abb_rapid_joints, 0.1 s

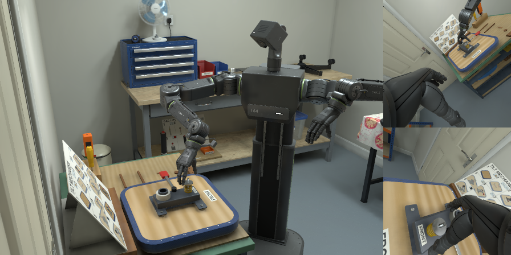R joints 85 50 -100 105 47 -66 78, 567 -215 175, -2 -1 -100, 98 -18 -1, 81, tips 13 -11 103, 19 89 104, 5 87 106, -8 34 56, -18 33 50. L joints 127 79 -110 123 105 -63 0, 430 251 369, 0 0 -100, -71 70 0, 81, tips 13 10 103, 18 -89 104, 3 -90 105, -11 -90 102, -24 -88 86. Torso joints 765. Base. Camera 1728 308 890, -85 -37 -36, -39 92 -1
T_ROB_R: MoveAbsJ [85.2,50.2,-100.4,105.2,46.6,-66.3,77.8], vmax, fine, tool0;
T_ROB_R: g_MoveTo 80.6;
T_ROB_R: Set_thumb [13.5,-10.6,103.2];
T_ROB_R: Set_index [19.4,88.9,104.2];
T_ROB_R: Set_middle [4.9,86.9,105.6];
T_ROB_R: Set_ring [-8.3,34.2,55.5];
T_ROB_R: Set_little [-18.2,33.0,50.2];
T_ROB_L: MoveAbsJ [126.8,79.2,-109.5,123.3,105.0,-63.4,-0.4], vmax, fine, tool0;
T_ROB_L: g_MoveTo 80.6;
T_ROB_L: Set_thumb [12.6,10.3,103.3];
T_ROB_L: Set_index [17.7,-89.1,104.2];
T_ROB_L: Set_middle [3.3,-89.6,105.2];
T_ROB_L: Set_ring [-10.5,-90.1,102.1];
T_ROB_L: Set_little [-23.6,-87.9,85.7];
Set_torso [765.4];
Set_base [0.0,0.0,0.0];

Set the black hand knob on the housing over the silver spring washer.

T_ROB_R: Set_thumb [12.9,-10.6,103.5];
T_ROB_R: Set_index [19.6,88.8,104.3];
T_ROB_R: Set_middle [4.9,89.2,105.0];
T_ROB_R: Set_ring [-8.2,34.5,54.7];
T_ROB_R: Set_little [-17.6,32.5,49.6];
